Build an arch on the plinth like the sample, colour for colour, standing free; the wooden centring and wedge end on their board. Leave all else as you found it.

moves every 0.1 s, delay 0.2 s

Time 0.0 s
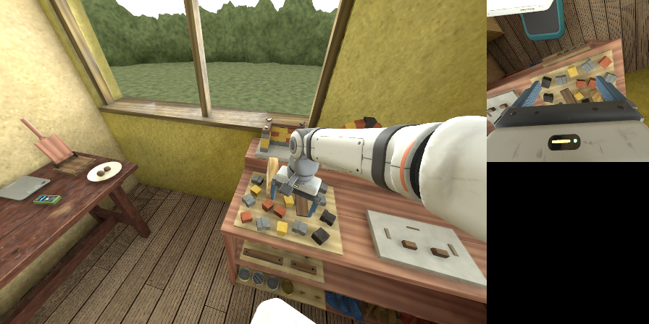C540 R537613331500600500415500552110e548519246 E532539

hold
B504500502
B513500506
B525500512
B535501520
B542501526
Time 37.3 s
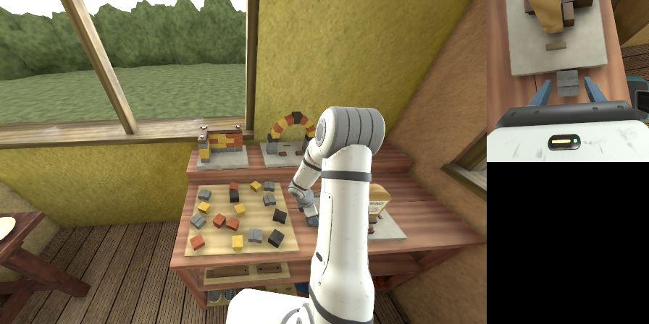C540 R583679362551586499499500400065e550545323 E508539

R500512499501500500478
R500507500
hold
hold
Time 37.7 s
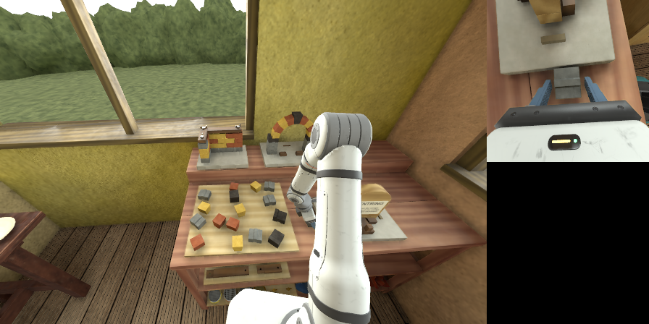C540 R583685362551586500499500400064e550548327 E508539

R500500500
hold
hold
R500500500499500500492
hold
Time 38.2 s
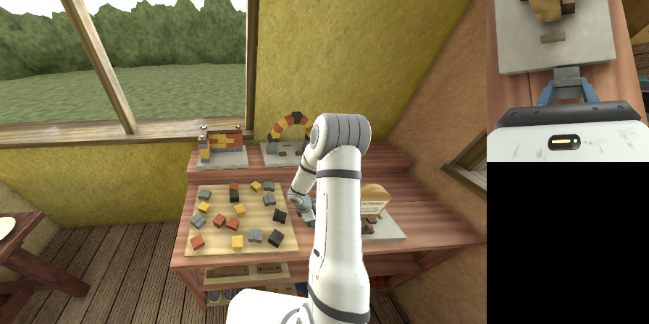C540 R583685362551586500499501400048e550549328 E508539

hold
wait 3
R500501499
hold
hold
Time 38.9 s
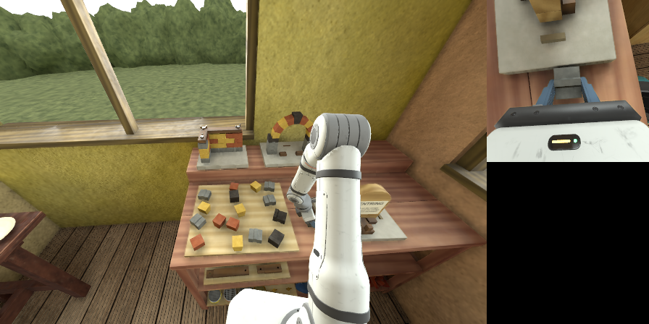C540 R583685362551586500499500400048e550549328 E508539

hold
R501496500
R501489500
R502477501
R506468502
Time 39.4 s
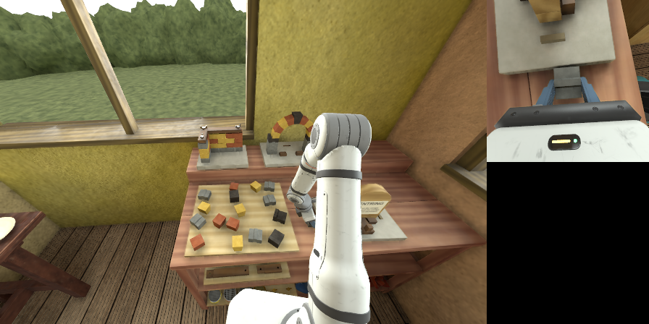C540 R583684362551586499499500400048e550548326 E508539

R521467505501499500500
R536473509500498500500
R543482511500497500500
R539490510500498500500
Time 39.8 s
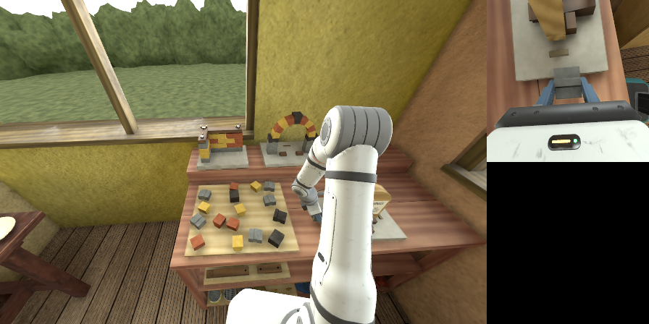C540 R589673364550586500500500400048e552542320 E508539

R527497506
R516503503500499500500
R507504501
hold
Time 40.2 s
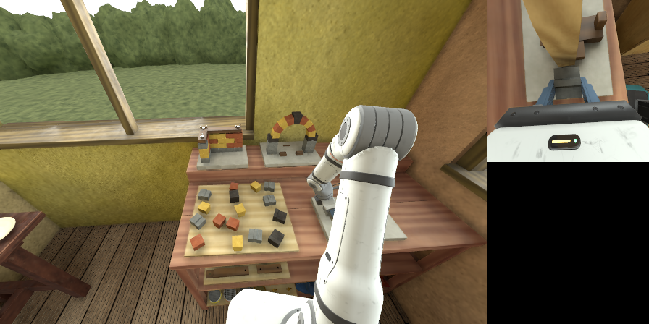C540 R603670367550587501503500400048e560542318 E508539

hold
hold
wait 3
R501504500
R503508500
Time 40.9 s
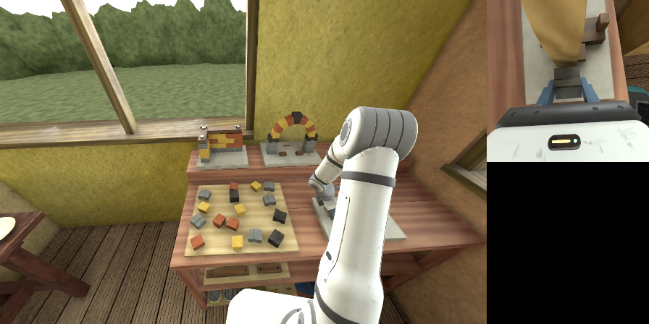C540 R603671367550587502503500400048e560542318 E508539

R504512501
R505513501501500499500
R503512501
R502510500
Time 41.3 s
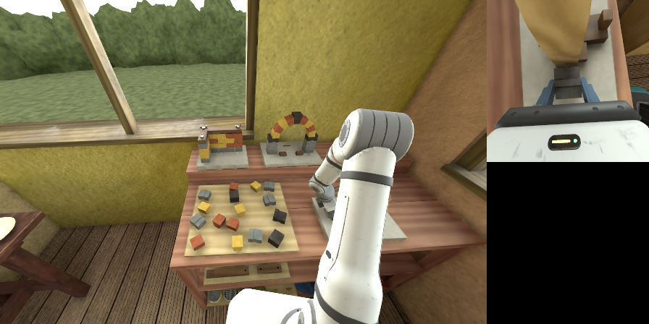C540 R605674367550587502503500400048e561544320 E508539

R501507500
R500505499
R499503499
R498501500
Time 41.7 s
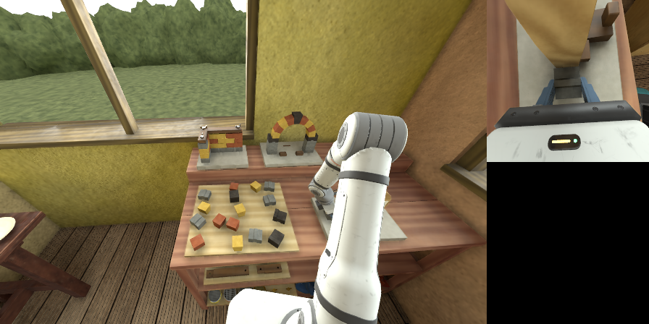C540 R606678368551586502503501400048e563547323 E508539

hold
hold
R499500500500500501517
hold
